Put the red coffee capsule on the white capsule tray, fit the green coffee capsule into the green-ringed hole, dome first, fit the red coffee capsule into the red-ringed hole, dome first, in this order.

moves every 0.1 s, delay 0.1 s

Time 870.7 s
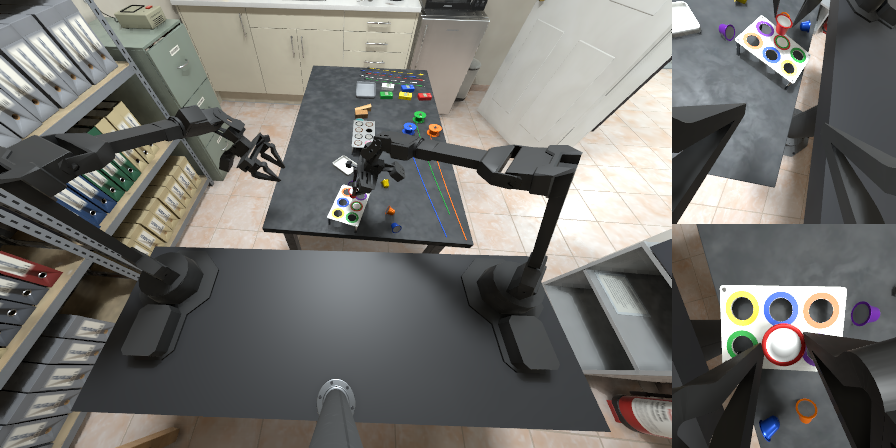C558 R516647379470595502519503598036 L458624372569571489506479402066

R500495565502516506500
R500500566502516505500
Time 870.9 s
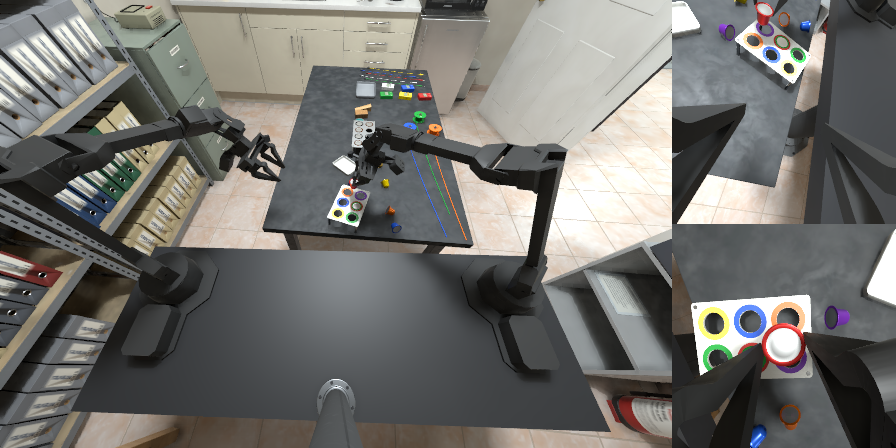C558 R516647389468595506527503596036 L458624372569571489506479402066

R500503567503515505500
R499506567503515505500
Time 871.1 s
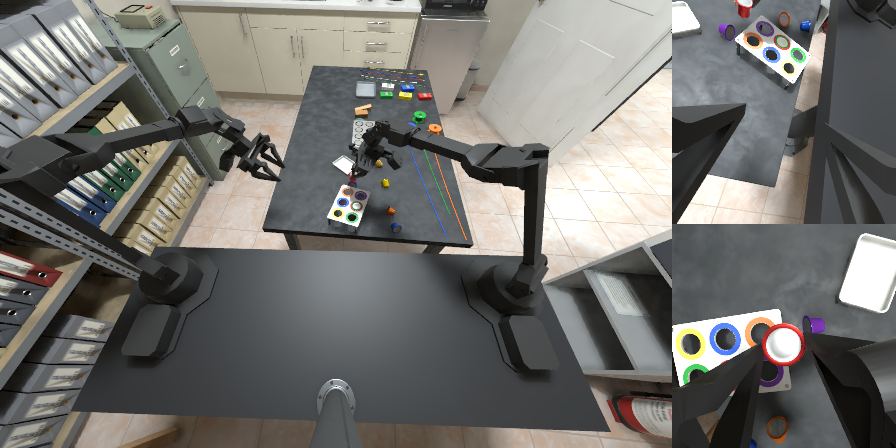C558 R516648396467594508533504594036 L458624372569571489506479402066

R499508563503514505500
R498509556503513505500
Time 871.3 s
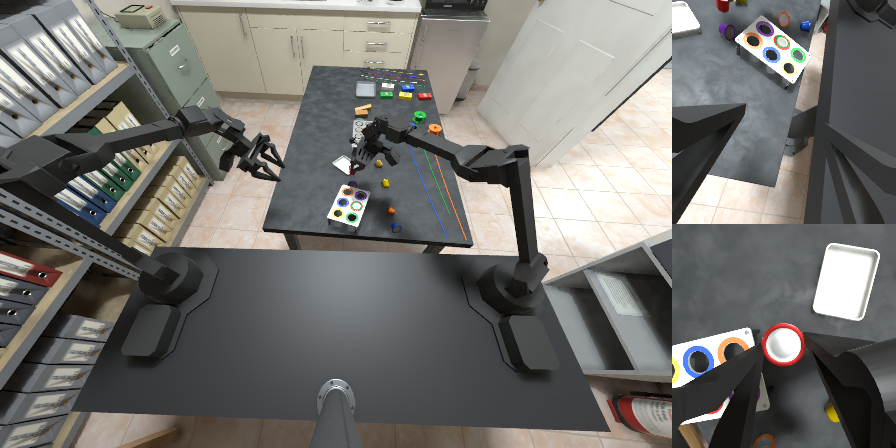C558 R516651407466593511541504591036 L458624372569571489506479402066

R498511546503511504500
R496510536503508504500
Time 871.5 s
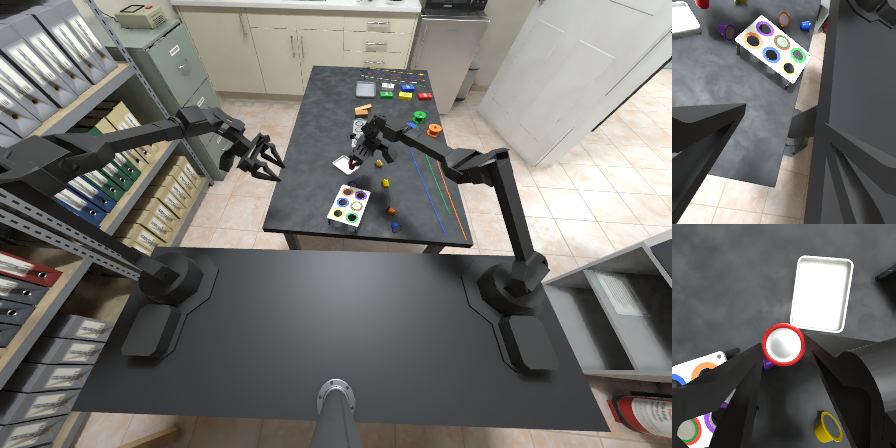C558 R516655418465593515550504587036 L458624372569571489506479402066

R495508525
R495504517502502502500
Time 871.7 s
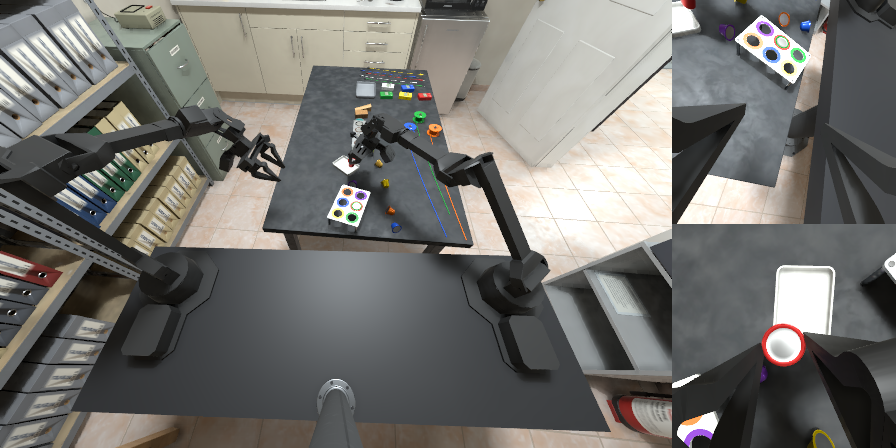C558 R515658423465592517554505584036 L458624372569571489506479402066

hold
R498493506
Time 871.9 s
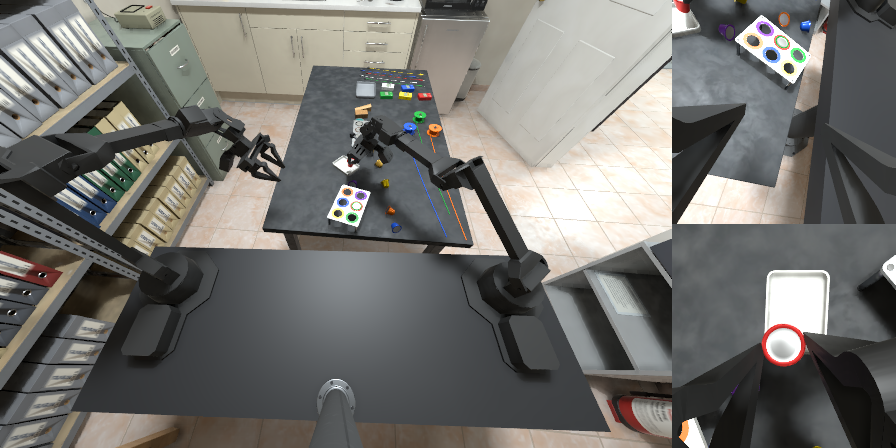C558 R515661425465592518554505584036 L458624372569571489506479402066

hold
hold
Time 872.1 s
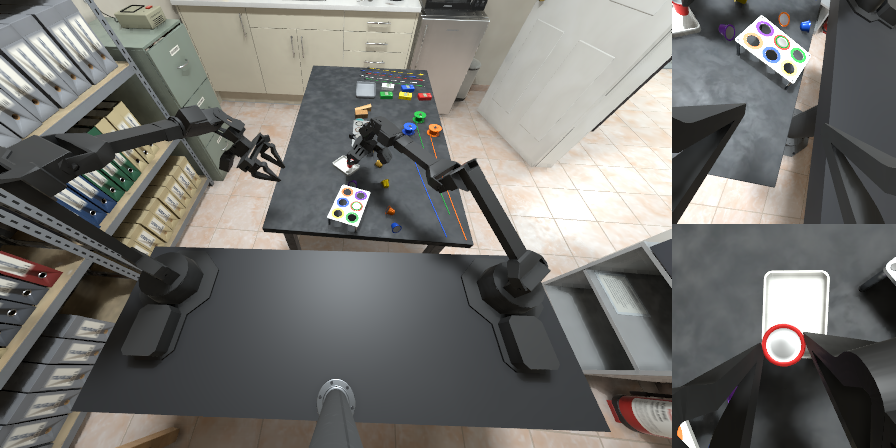C558 R515661425465592517554505584036 L458624372569571489506479402066

R500495505
R501501506503500501500
R501507507
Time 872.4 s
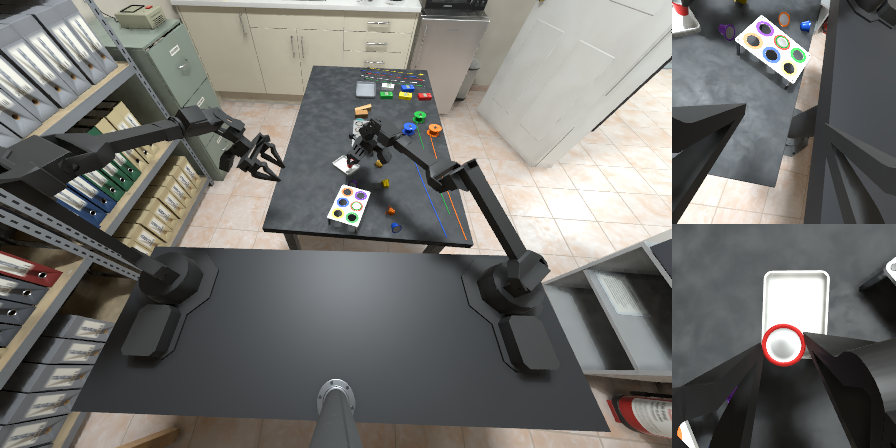C558 R514661425465592518554505584036 L458624372569571489506479402066

R501511507503500501500
R500511505
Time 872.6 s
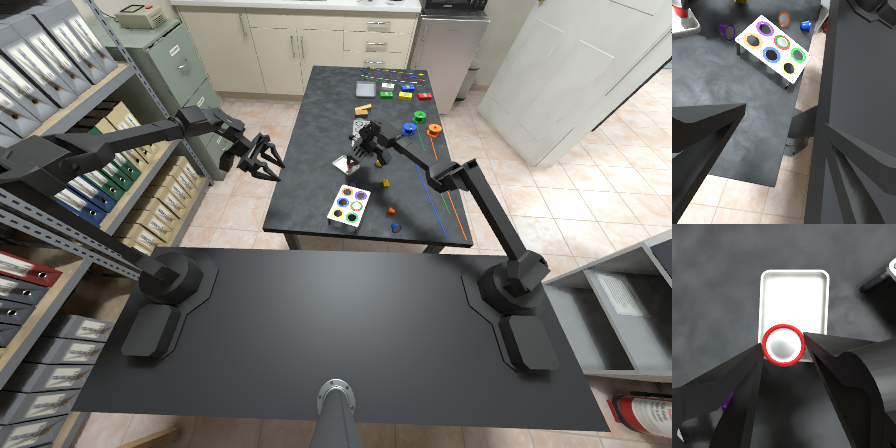C558 R515664426465592519554504584036 L458624372569571489506479402066

R500510503501501501500
R500505502
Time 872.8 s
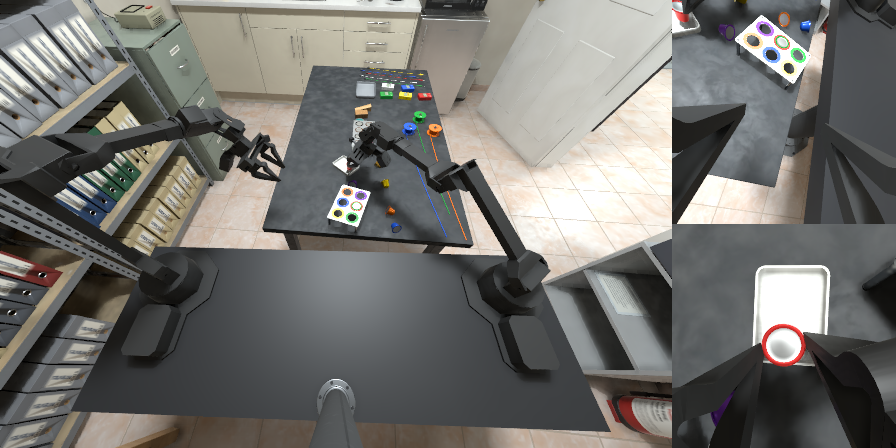C558 R515667427465592519554503584036 L458624372569571489506479402066

R500500502500500501500
hold
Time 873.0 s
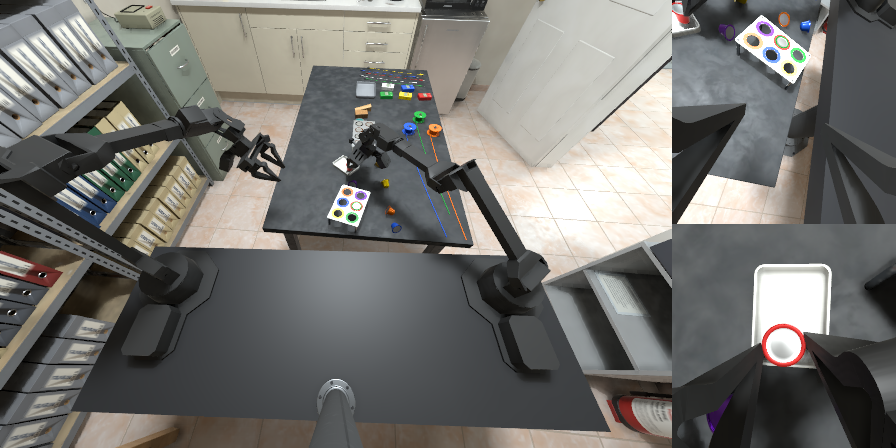C558 R514667427464591519554504584036 L458624372569571489506479402066

R501500501
R501500501500500500519
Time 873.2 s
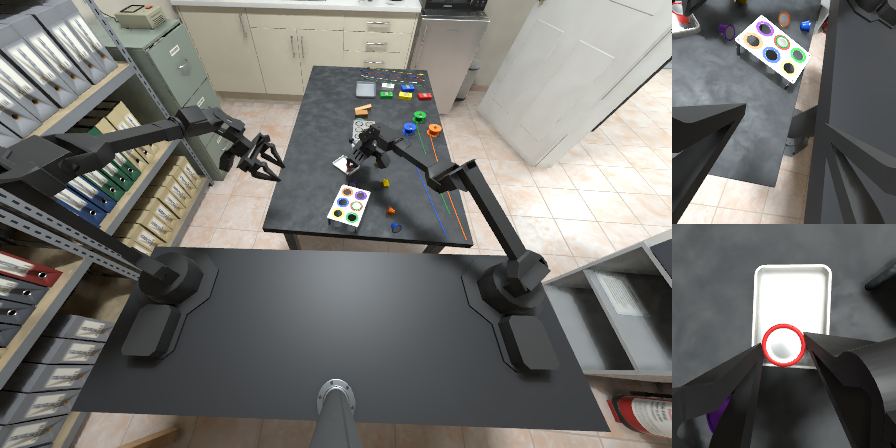C558 R514667427464591519554504584036 L458624372569571489506479402066

hold
hold
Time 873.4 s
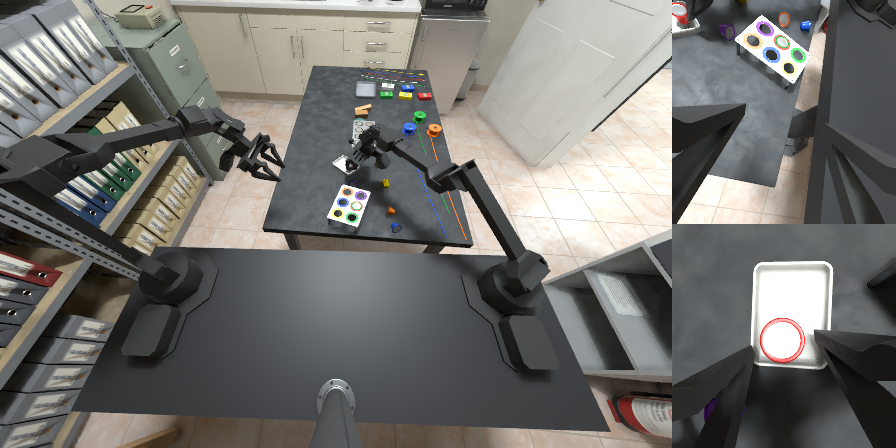C558 R515668427464591519554504584055 L458624372569571489506479402066

hold
R500490502
